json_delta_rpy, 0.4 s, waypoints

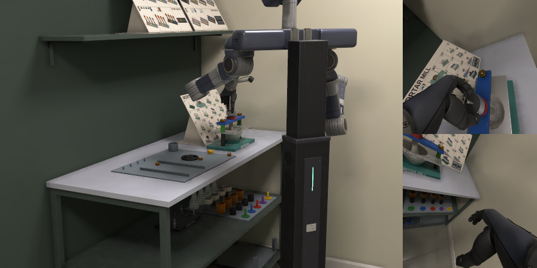R 354 -398 151, 0 0 -100, 100 0 0, 84, tips 15 -3 124, 23 96 125, 7 96 125, -10 40 66, -22 39 60. L 604 -2 194, 0 0 -100, -97 25 0, 46, tips 15 -14 124, 24 -74 125, 6 -75 126, -11 -43 56, -22 -42 51. Base. Camera -1967 1197 644, 91 -36 -20, -37 -93 -1

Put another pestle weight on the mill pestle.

{"right": {"position": {"x": 0.0, "y": 0.1, "z": 0.0}, "rotation": {"roll": -0.1, "pitch": 0.0, "yaw": 0.0}, "grip": 0.88, "thumb": {"thumb_x": -0.2, "thumb_y": -0.6, "thumb_z": 0.1}, "index": {"index_x": 0.1, "index_y": 0.6, "index_z": 0.0}, "middle": {"middle_x": -0.1, "middle_y": -0.2, "middle_z": 0.1}, "ring": {"ring_x": -0.1, "ring_y": 0.0, "ring_z": 0.0}, "little": {"little_x": 0.2, "little_y": 0.0, "little_z": 0.1}}, "left": {"position": {"x": 0.1, "y": 0.7, "z": 1.9}, "rotation": {"roll": 0.0, "pitch": 0.1, "yaw": 0.0}, "grip": 0.62, "thumb": {"thumb_x": 0.0, "thumb_y": 7.9, "thumb_z": 0.0}, "index": {"index_x": 0.6, "index_y": -10.2, "index_z": 0.0}, "middle": {"middle_x": 0.0, "middle_y": -9.3, "middle_z": -0.1}, "ring": {"ring_x": 0.0, "ring_y": 1.0, "ring_z": 2.0}, "little": {"little_x": 0.0, "little_y": 1.0, "little_z": 1.0}}, "base": {"forward": 0.1, "left": 0.2, "turn_left": 0.0}}
